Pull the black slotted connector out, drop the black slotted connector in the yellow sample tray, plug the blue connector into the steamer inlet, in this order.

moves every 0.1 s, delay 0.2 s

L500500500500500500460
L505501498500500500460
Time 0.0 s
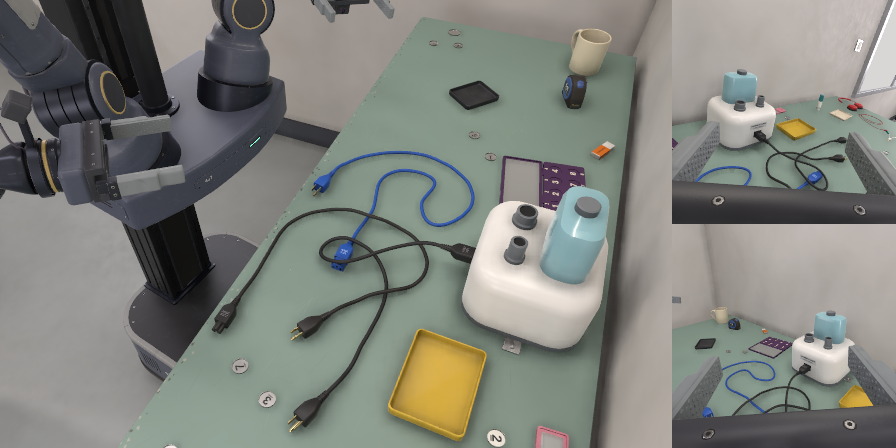C547 R449607384594507533534492406110e379543413 L511617492536507407408488463110e459542540

L514503494501499501460
R500499501 L524505489502498501500
L534507484502497501460
L541510481503496502465
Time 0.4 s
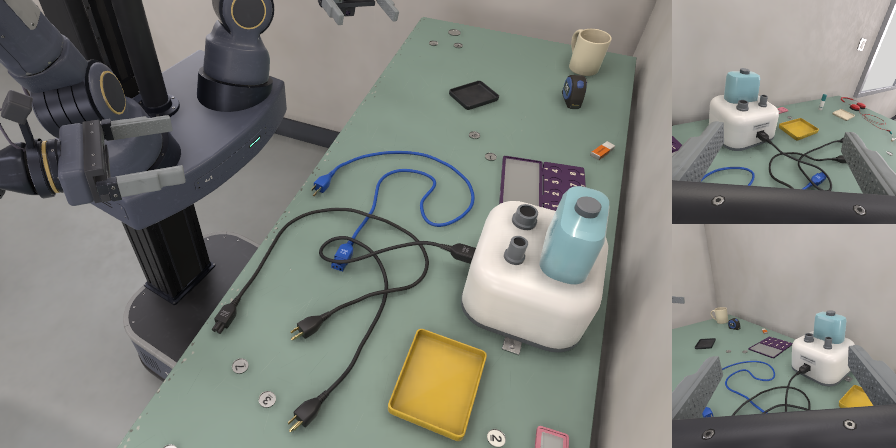C547 R449607383594507533534492406110e379543413 L517618490537509408408487462088e462543541

L544511479504495503500
L545512476504495503500
L545514473505494503500
L540516471506492504500
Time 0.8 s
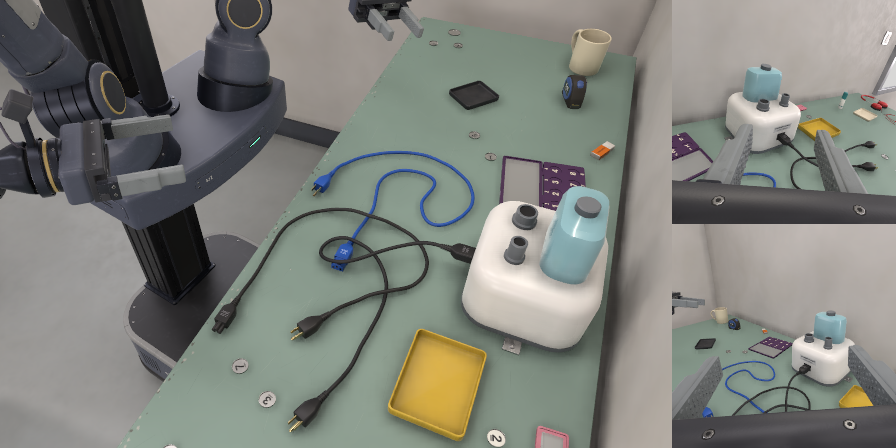C547 R449607384594507533534492406110e379543413 L536623480542515410411486456053e475546543

L535518466508490505500
L526520463509489506500
L515522462510488506500
L508521464510488506500
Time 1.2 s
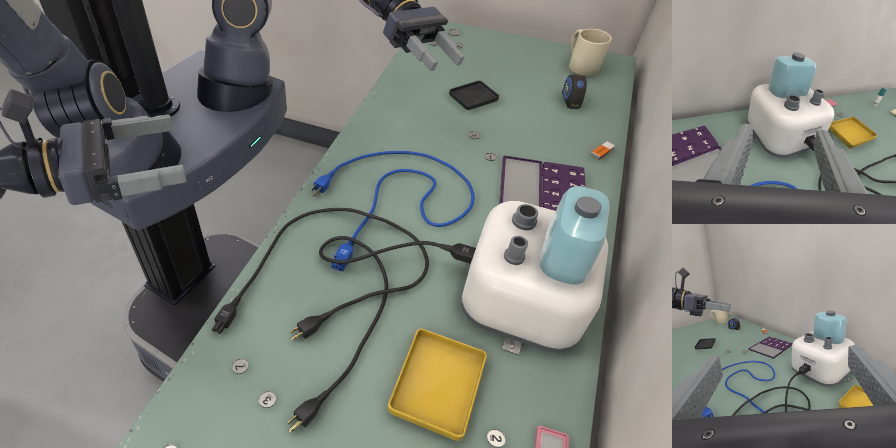C547 R449607384594507533534492406110e379543413 L552631466551527419419485444053e487550540

L502519471509490506500
L500517475508491506500
L499515478507492505500e502496461
L498511483505494504500e491492452
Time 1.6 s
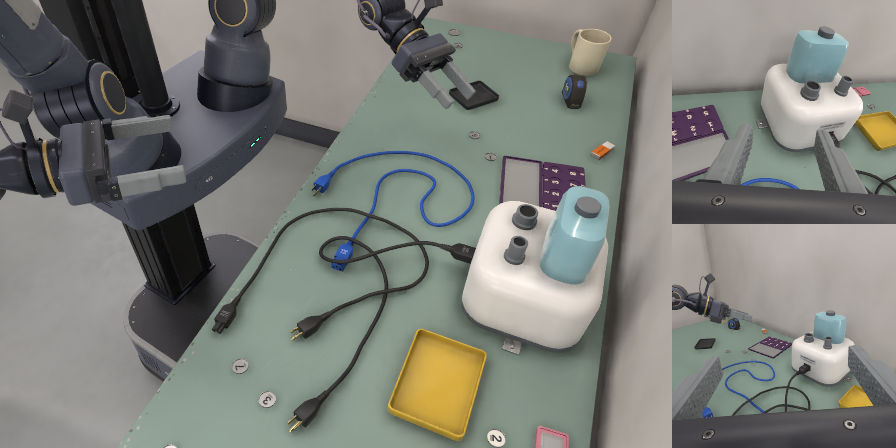C547 R449607383594507533534492406110e379543413 L554639453559541430428486431053e493551533

L498506488504496502500e483491452
L498504490503497501500e480493454
L499505491503496502500e480496456
L499505490503496502500e479499457
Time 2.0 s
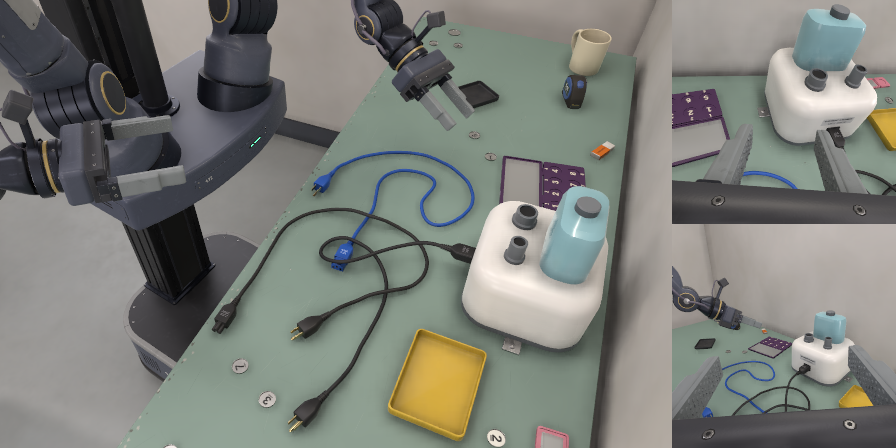C547 R449607383594507533534492406110e379543413 L554644445562549439435488425053e489548509

L499505490503496501500e480501460
L497507488504496502500e477505456
L495513478506493504500e462513437
L492518468508490505500e452523427
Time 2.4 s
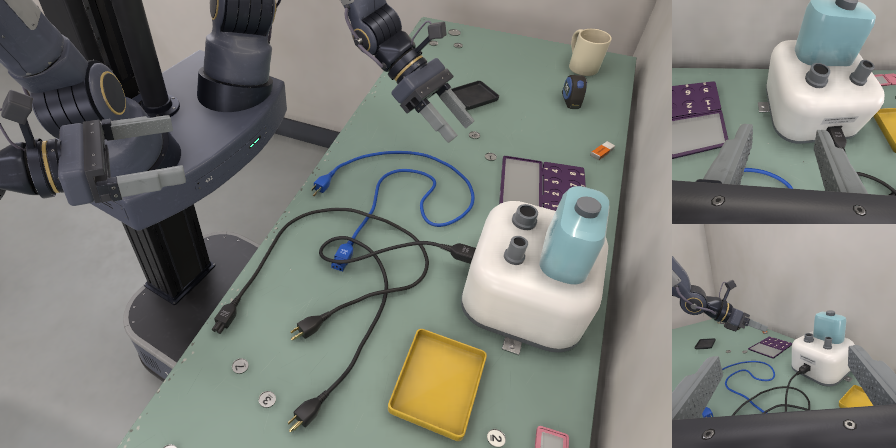C547 R449607383594507533534492406110e379543413 L553647440564554445440490420053e480548491

L489522462509489505500e451530432
L487524462509489506500e462532447
L486528462508490506500e473533457
L487531463507492504500
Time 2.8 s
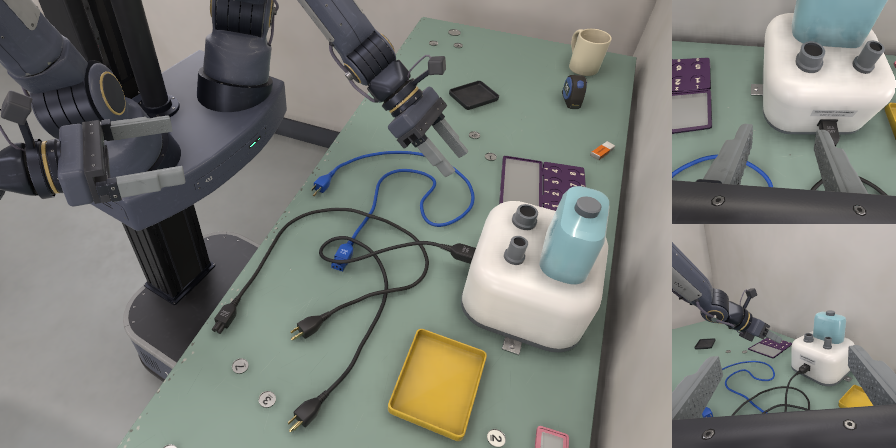C547 R449607383594507533534492406110e379543413 L550656425566566463454496411053e461560463

L490531468504495502500
L494529474
L502525482
L510519490
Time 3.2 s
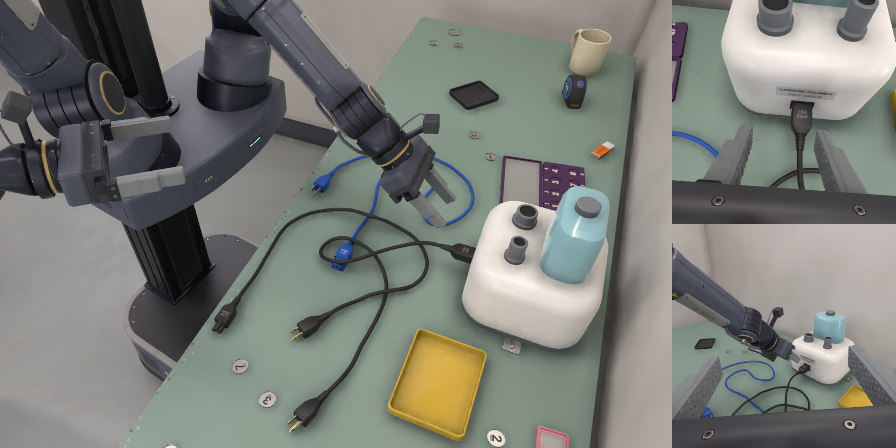C547 R449607383594507533534492406110e379543413 L545670410566571473461501408053e456574449

L509511496
hold
L500499501
hold
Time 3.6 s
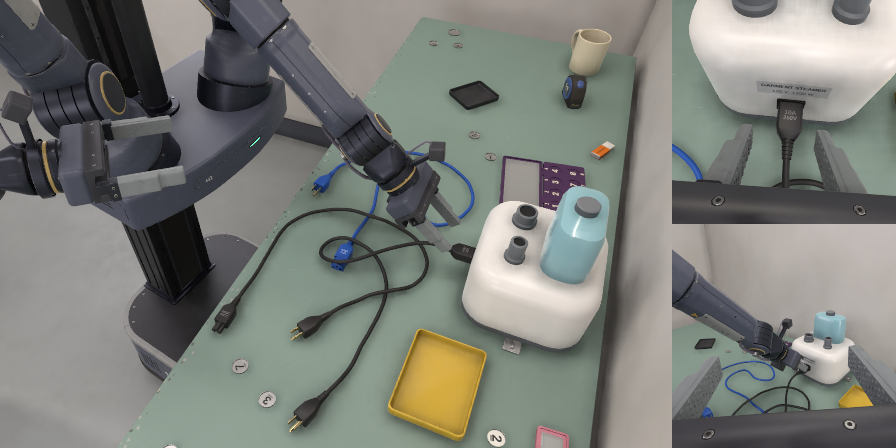C547 R449607383594507533534492406110e379543413 L549676407565570473461500408053e459580446

hold
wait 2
L500498502
hold
hold
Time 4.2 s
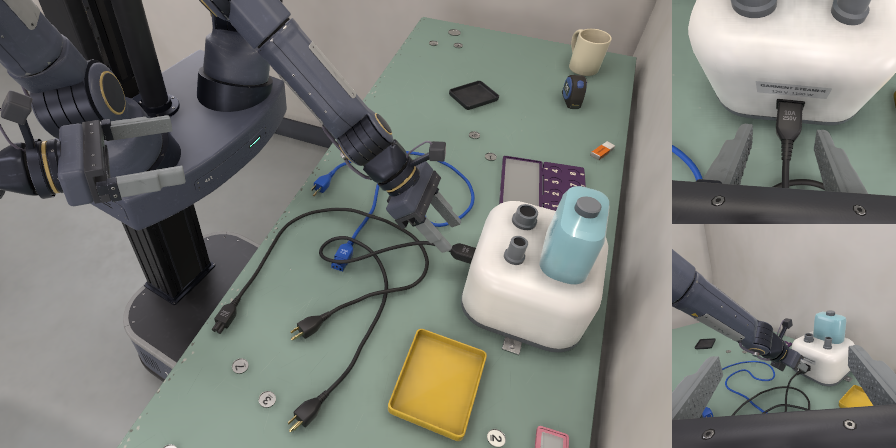C547 R449607383594507533534492406110e379543413 L549675407565570472461500408053e459580446

hold
L503504499
L508508495500501500500
L512511493
L513511492
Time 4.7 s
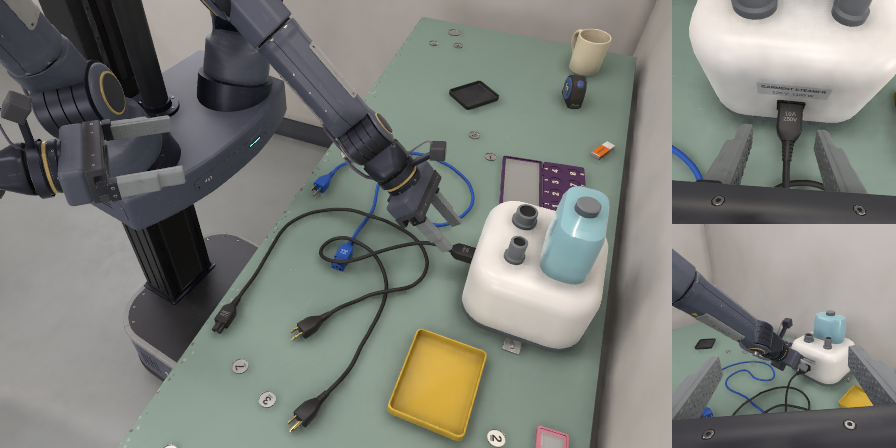C547 R449607383594507533534492406110e379543413 L550677406565570472461500408053e461581445

L510509493
L507506495
L504504498
hold
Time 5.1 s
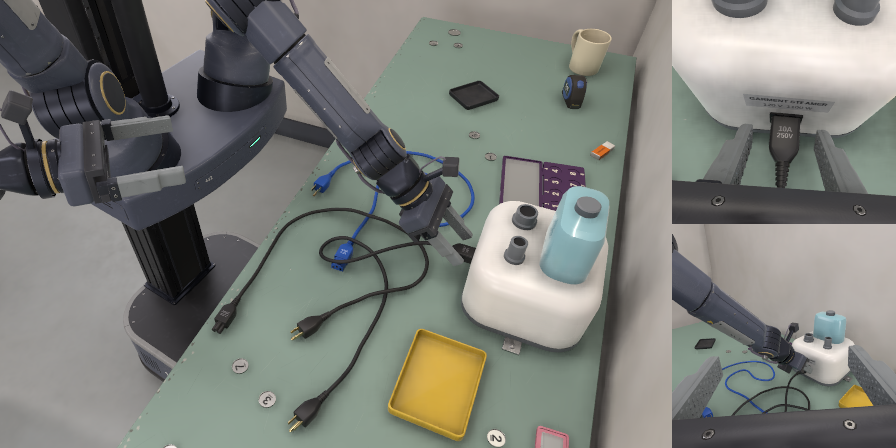C547 R449607383594507533534492406110e379543413 L555681402565571472460500408053e466586444

hold
hold
L500498501500501500460
L500499501500501500460
L500499502500500500460
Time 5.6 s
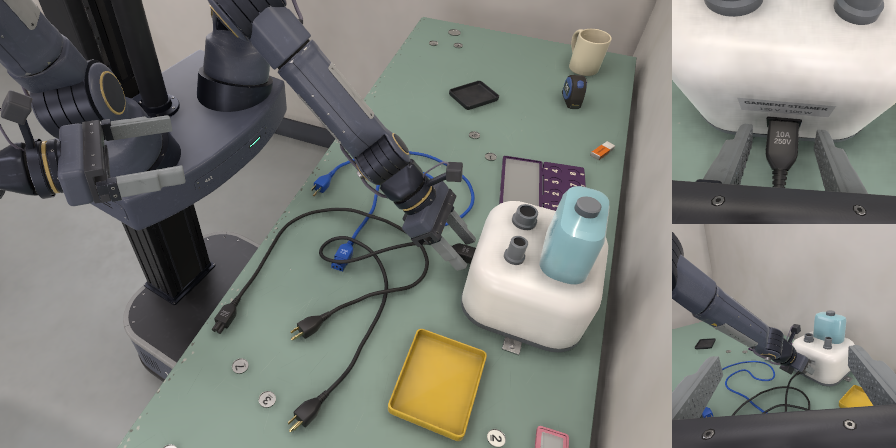C547 R449607383594507533534492406110e379543413 L555682402565571472460500408053e466586444

hold
L500499501
hold
L500500501500500500461
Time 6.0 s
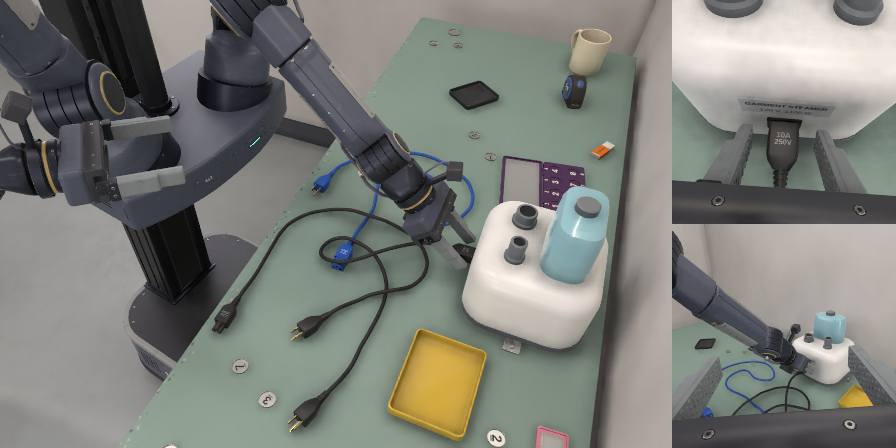C547 R449607383594507533534492406110e379543413 L555682402565571472460501408046e467586444

hold
hold
hold
L497499502
L492499504
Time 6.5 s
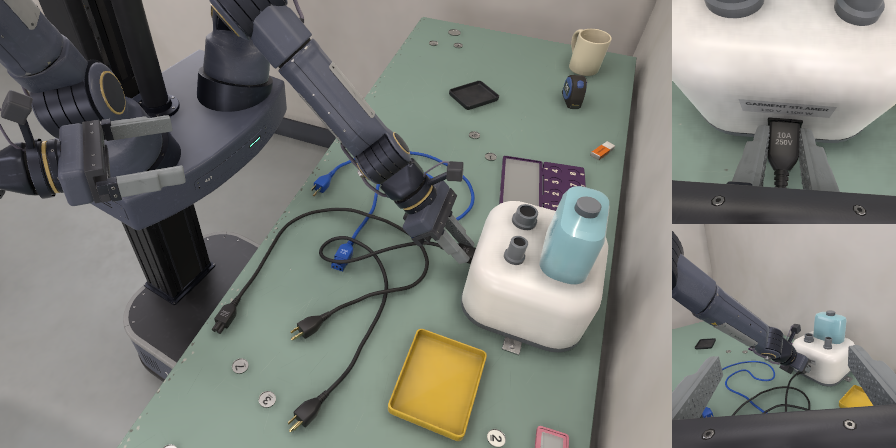C547 R449607383594507533534492406110e379543413 L556682402565571472460501408025e467586444

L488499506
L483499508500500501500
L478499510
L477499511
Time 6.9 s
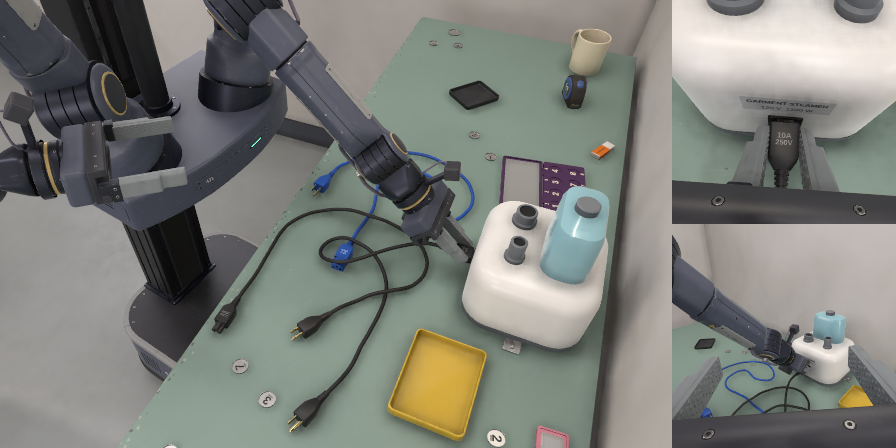C547 R449607383594507533534492406110e379543413 L554682403566570471460500408025e463586443

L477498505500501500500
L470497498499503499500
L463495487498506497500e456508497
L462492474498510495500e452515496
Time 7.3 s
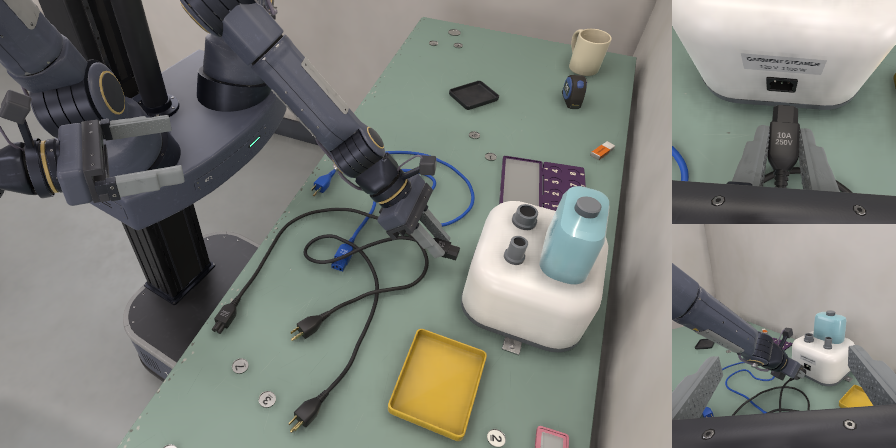C547 R449607383594507533534492406110e379543413 L542681404565570470457500409025e452585443

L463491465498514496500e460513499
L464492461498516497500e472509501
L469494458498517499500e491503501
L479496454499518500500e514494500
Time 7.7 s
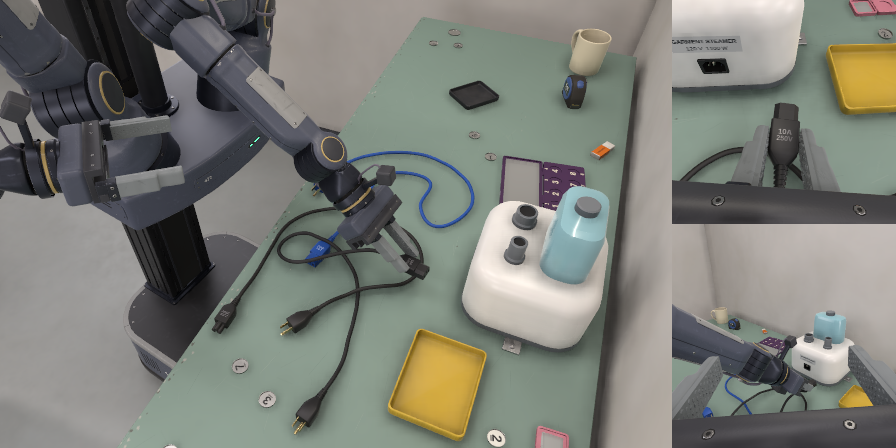C547 R448607383594507533534492406110e379543413 L527679392562566458443501418025e438589442

L493499452501519502500e543489498
L507501453502519503500e570487501
L516501460502517502500
L518500472501512501500
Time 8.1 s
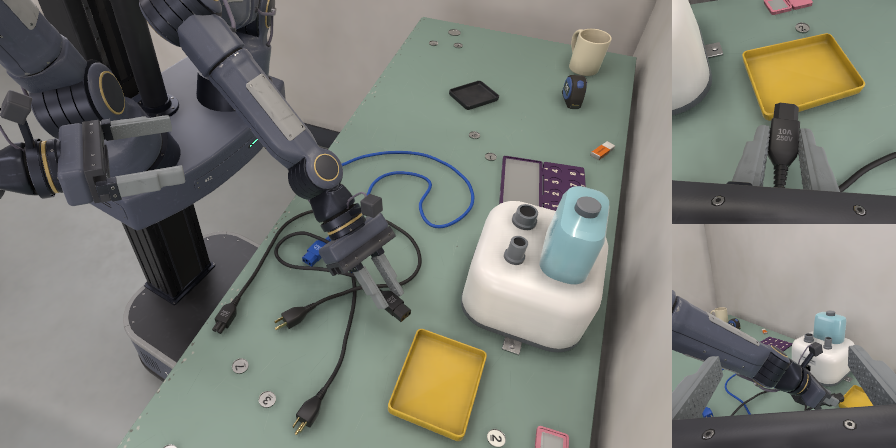C547 R449607383594507533534492406110e379543413 L521679369546567442421501439025e452586442

L516500480501510501500e583502521
L517499481501509501500e586513526
L520498479501509501500e578528527
L522499477501510501500e563544521
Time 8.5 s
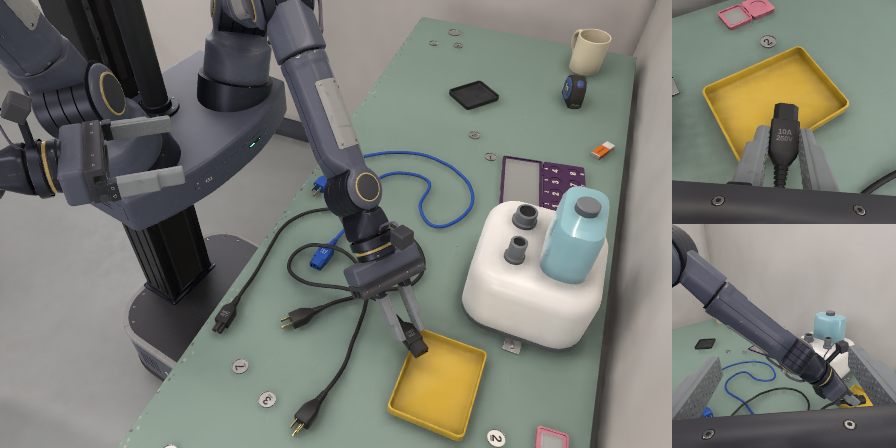C547 R449607383594507533534492406110e379543413 L529679358535569437412501452025e487588450

L523500477501510501500e545553513
L522500479500508501500
L516501485499505501500
L508501493
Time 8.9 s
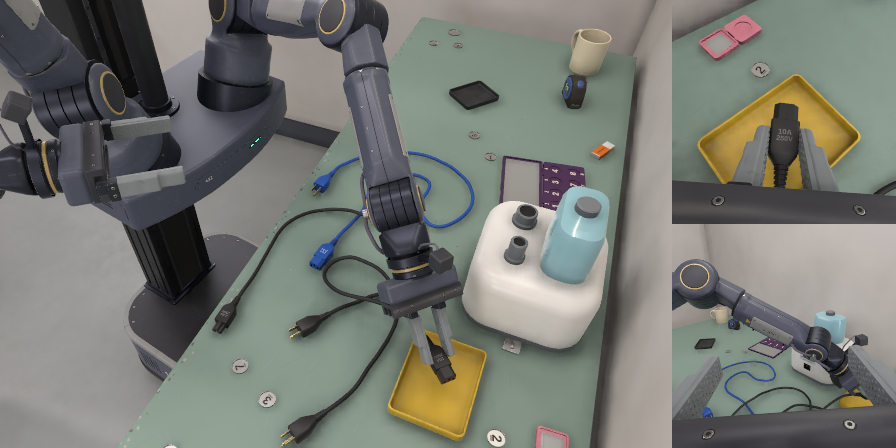C547 R449607383594507533534492406110e379543413 L537679348526571435407501463025e505603456

L502500499
R499499502
hold
hold
hold
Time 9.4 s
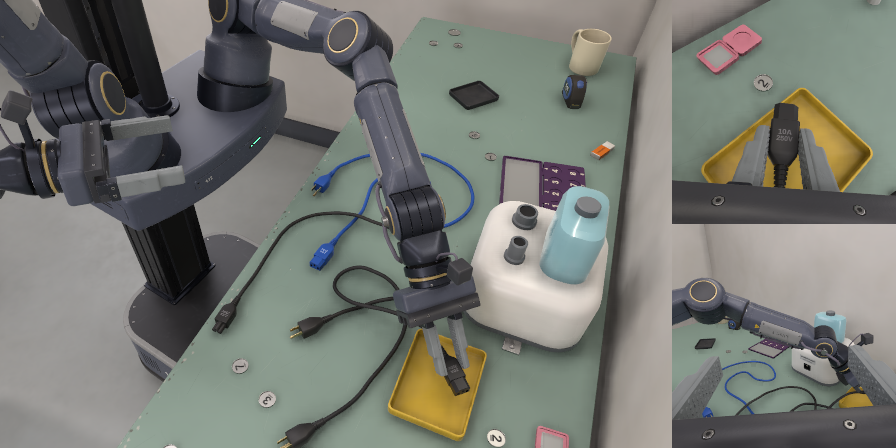C547 R448607383594507533534492406110e379543413 L541680345524571433406500466025e507613456

L499498501
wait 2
L499505501
L498511501
L498515500
L497517500
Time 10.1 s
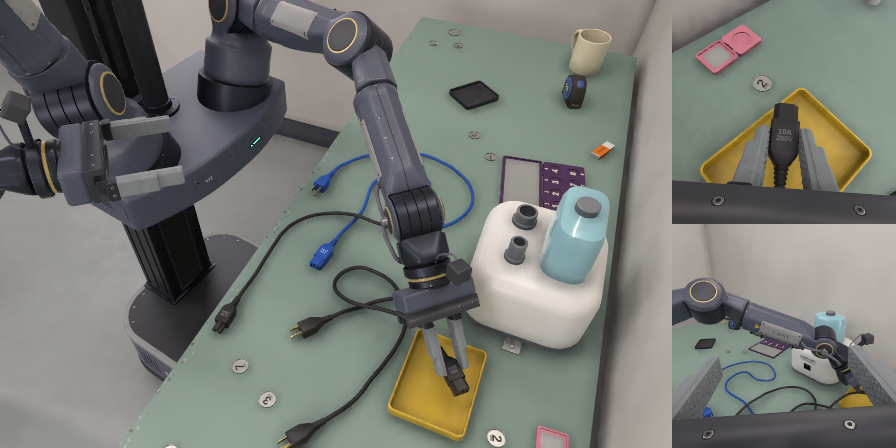C547 R448607383594507533534492406110e379543413 L540682345524571433406500466025e507614456

L497515501
L498511501
hold
L499502501
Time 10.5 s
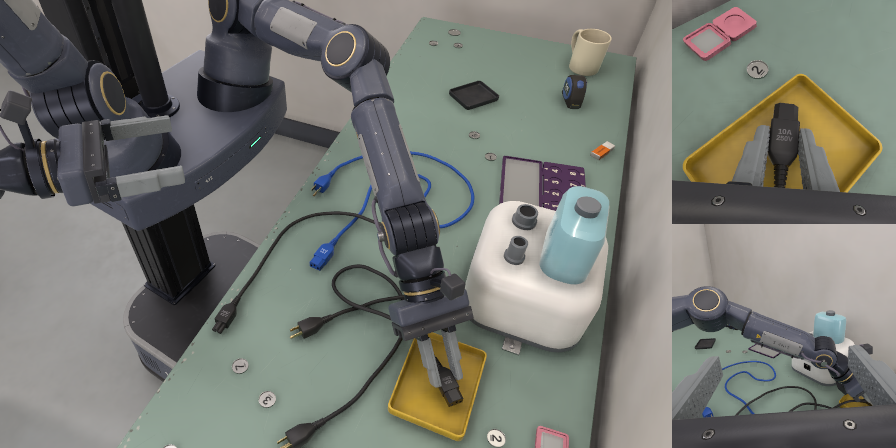C547 R448607383594507533534492406110e379543413 L539688345524571433406500466025e506619454

hold
hold
hold
L500499501500501500519
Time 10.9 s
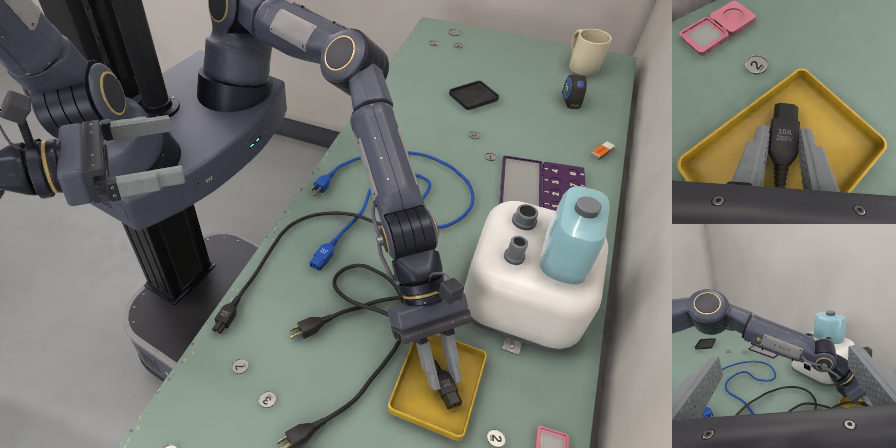C547 R448607383594507533534492406110e379543413 L539690345524571433406500466025e506619454

hold
hold
hold
hold
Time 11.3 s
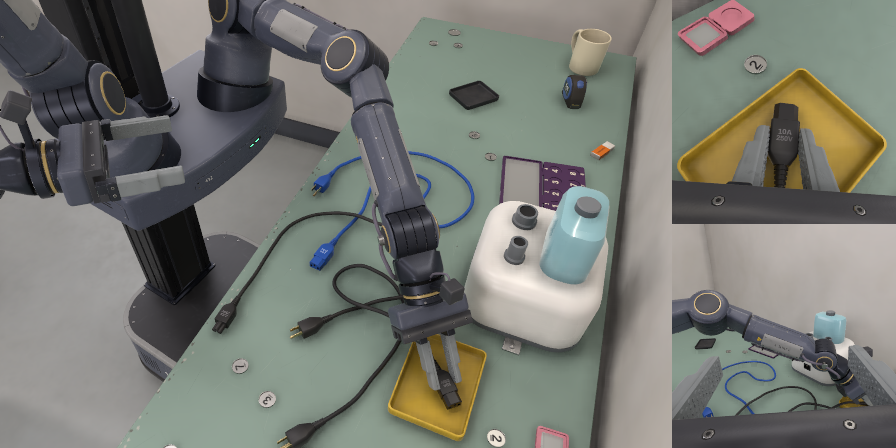C547 R448607383594507533534492406110e379543413 L539690345523571434406500467026e506620454

hold
L499493503
L499484505
L496472509499500499500
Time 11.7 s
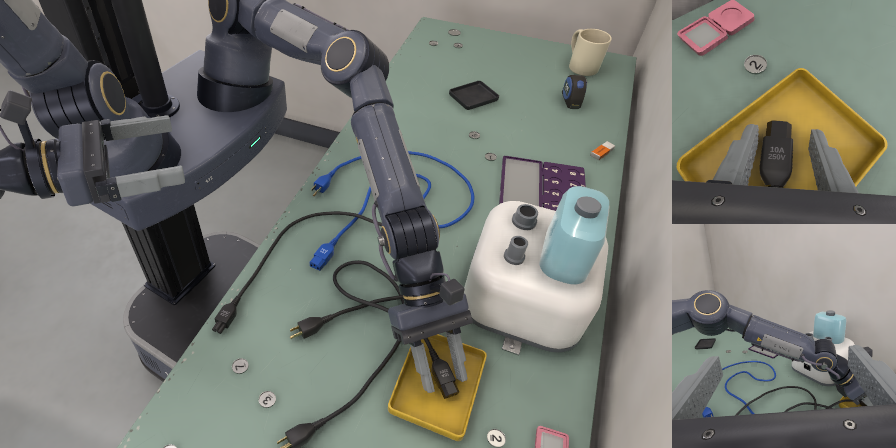C547 R448607383594507533534492406110e379543413 L539690345523571433406500467044e507619455

L492464515498500499500
L487465523496502499500
L482478530494506498500
L478489533492509498500
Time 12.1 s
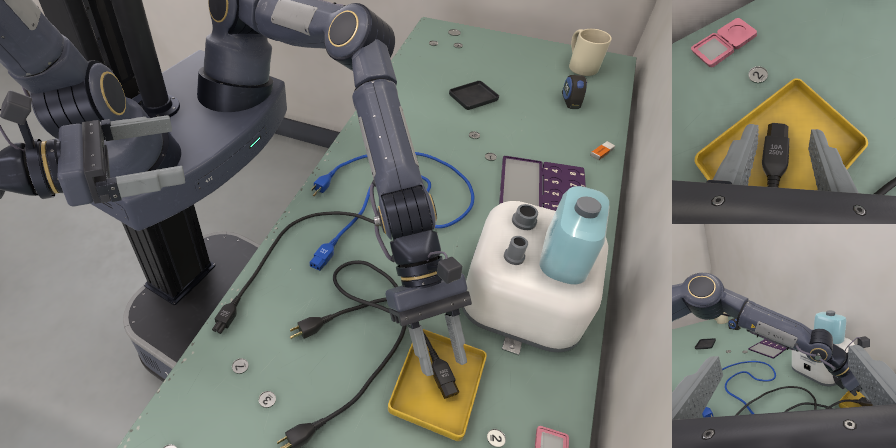C547 R448607383594507534534492406110e379543413 L537677349524569432405500467044e509601461

L475494536491511498500e466451497
L474495539490512498500e466462495
L474495542490513499500e488475509
L473498545493515500500e511485522
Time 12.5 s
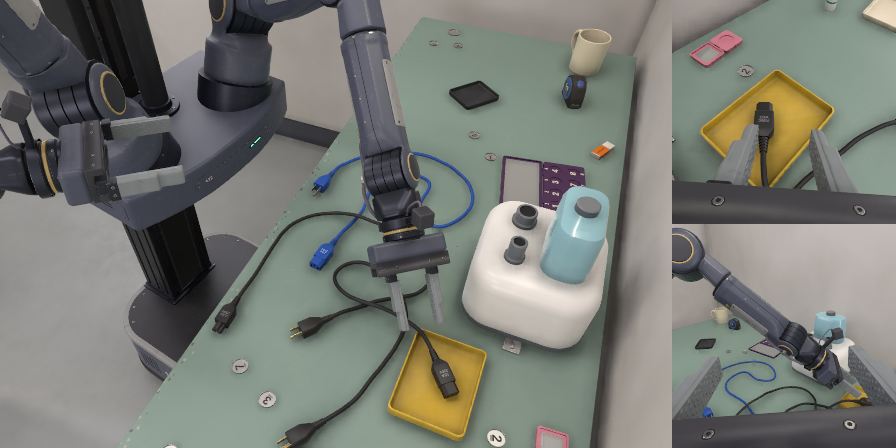C547 R448607383594507534534492406110e379543413 L527672364516559421402500481044e497580462

L472500544497518500500
L471502540502519500500
L471505538506519499500
L473505536508518499500
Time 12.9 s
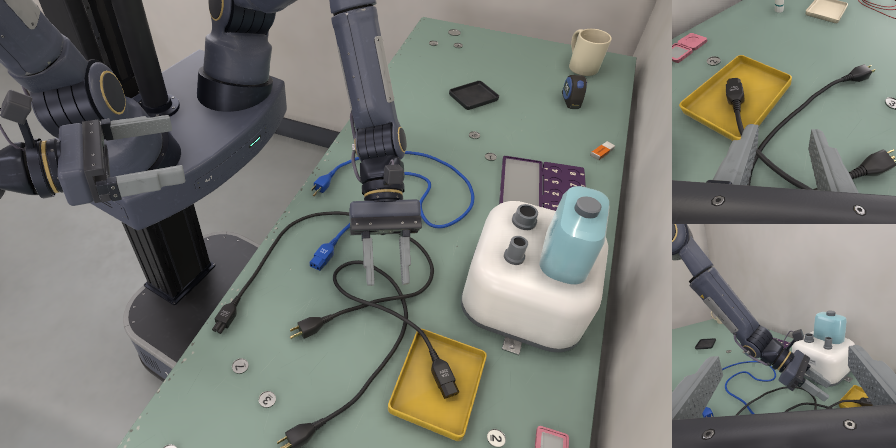C547 R449607383594507534534492406110e379543413 L516672382497553415400500504044e502574472

L475506536509518498500e496489509
L477507535509517497500e491489504
L477508535509516497500
L477509536508515497500
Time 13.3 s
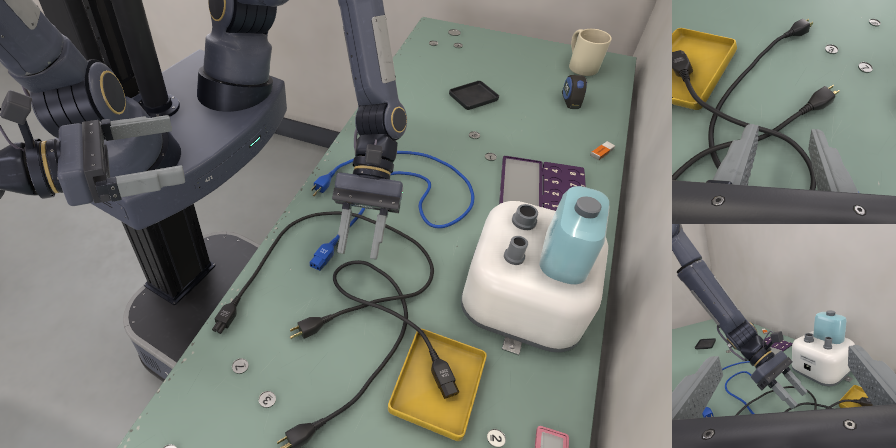C547 R449607383594507533534492406110e379543413 L504674398477562425404500529044e501569477

L482513529505512497500
L487517520503509498500
L492515511501506500500
L497507504
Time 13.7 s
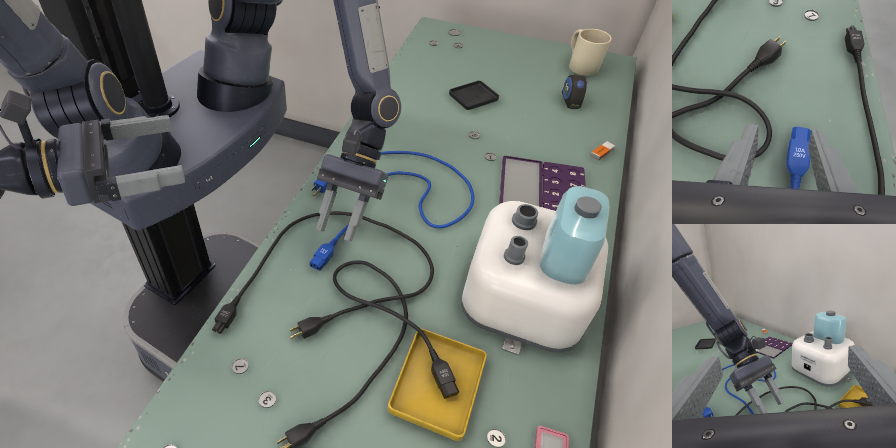C547 R448607383594507533534492406110e379543413 L496679411467570437412500547044e500568478

hold
L500499501
hold
hold
hold
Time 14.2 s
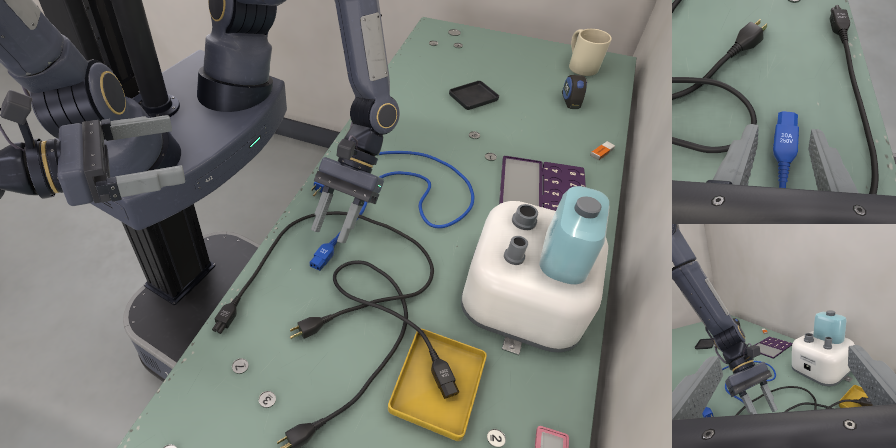C547 R449607383594507533534492406110e379543413 L494682413464570439414500550044e501569477

L500500501
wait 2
L500501500
L498506499
L496512499
L495517498500501500500
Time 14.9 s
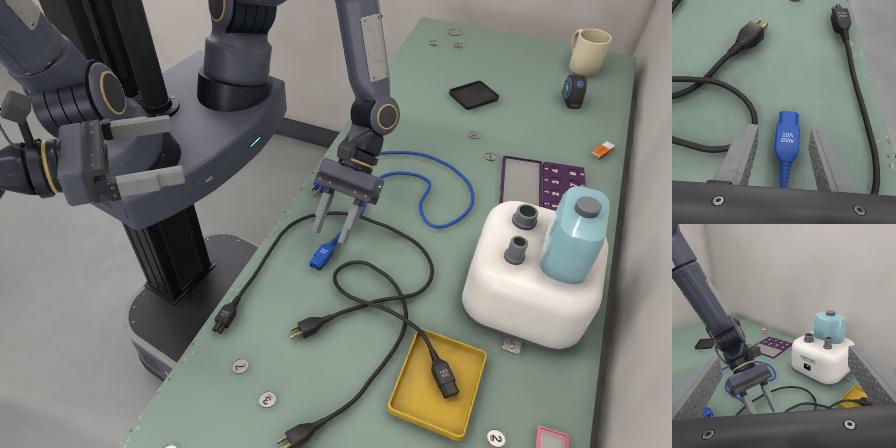C547 R448607383594507533534492406110e379543413 L494683412464570439414500550044e502570476

L495519497
L496516498500501499500
L497512499
L497506500
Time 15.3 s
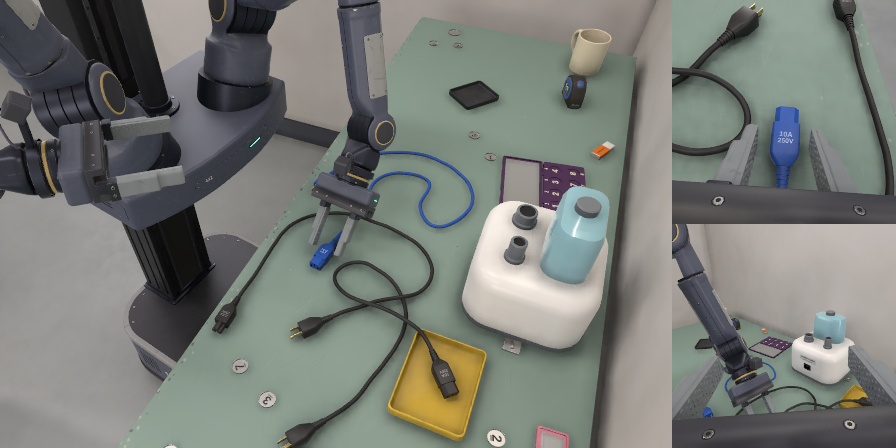C547 R449607383594507533534492406110e379543413 L492691411464571439414500551044e505576473

hold
L500499501
hold
L500499501500500500460
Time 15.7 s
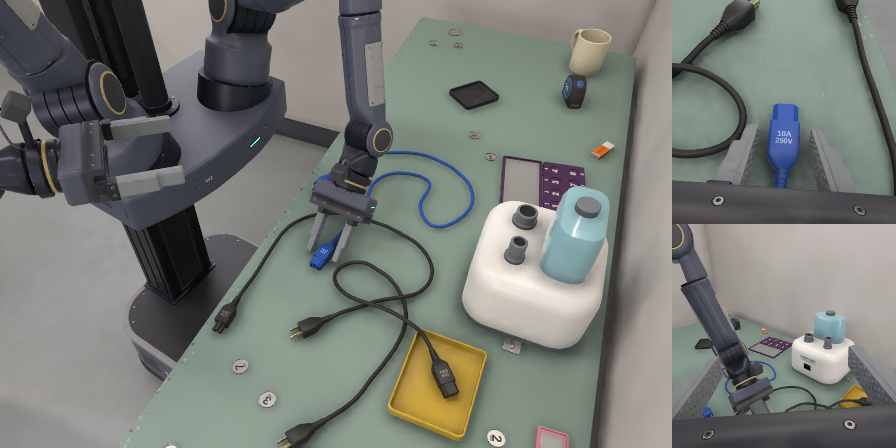C547 R448607383594507533534492406110e379543413 L492693411464571439414500552044e506578472

L499499501500500500460
L499499501500500500460
L500499501500500500462
hold
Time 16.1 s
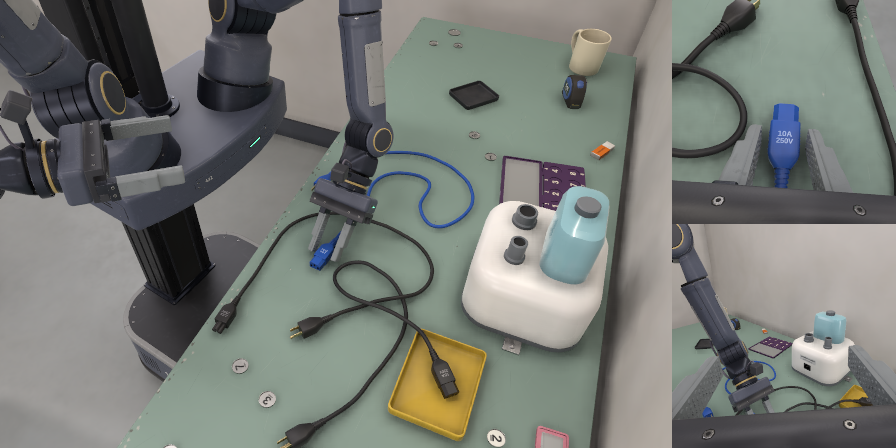C547 R449607383594507533534492406110e379543413 L492693410464571439414500552025e505578472

hold
hold
L500494501500497500500e497495501
L501489500500493500500e496490505
L502484500499490500500e496486509
